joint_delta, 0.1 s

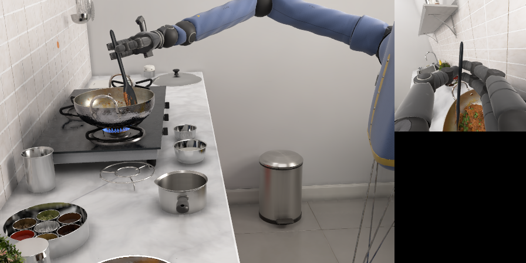R joints 108 19 -110 84 14 6 -145, 968 295 374, 34 94 -1, 90 -33 -29, 0, tips 0 -13 176, 15 10 177, -15 10 178. Torso joints 530. Base. Camera 362 1850 658, 21 -92 -32, -98 -21 -4

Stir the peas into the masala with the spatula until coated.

R486501498506501484497499t500528485i500479490m500474486 B500500500
